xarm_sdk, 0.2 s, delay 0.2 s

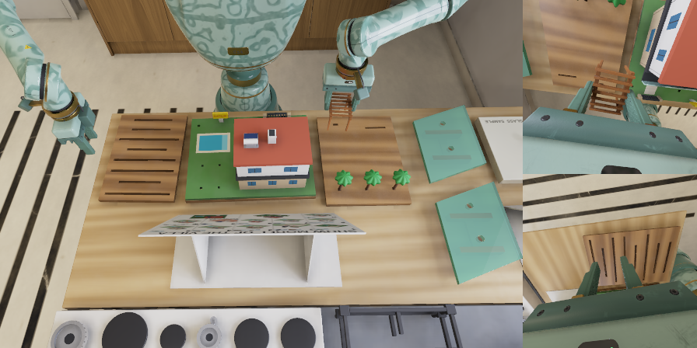R 439 -361 172, 0 0 -100, -99 -11 0, 38. L 340 268 181, 0 0 -100, -8 -100 0, 57. Base. Camera 938 73 878, -49 -1 -87, 1 100 -2
right.set_servo_cartesian([439.2, -361.2, 171.6, -179.9, 0.1, -83.8])
right.set_gripper_position(291)
left.set_servo_cartesian([340.1, 268.1, 180.8, -179.8, -0.1, -4.8])
left.set_gripper_position(441)
base.move(0.0, 0.0, 0.0)

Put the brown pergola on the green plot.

right.set_servo_cartesian([439.4, -361.5, 171.5, -179.9, 0.1, -83.8])
left.set_servo_cartesian([281.8, 185.7, 182.2, -180.0, -0.1, -3.6])
left.set_gripper_position(363)
